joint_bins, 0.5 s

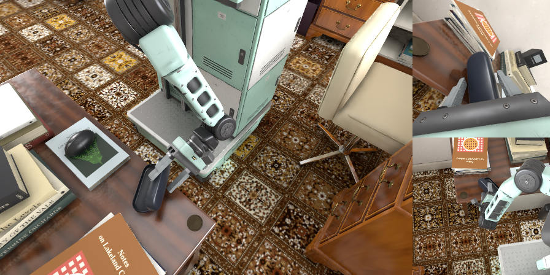R joints -53 92 29 79 62 -90 93, 566 334 66, 92 -12 -37, 28 -45 85, 69. Torso joints 558. Camera 718 592 674, -46 -35 -81, -64 76 3

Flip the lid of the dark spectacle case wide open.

110 145 119 95 137 111 94 138 128
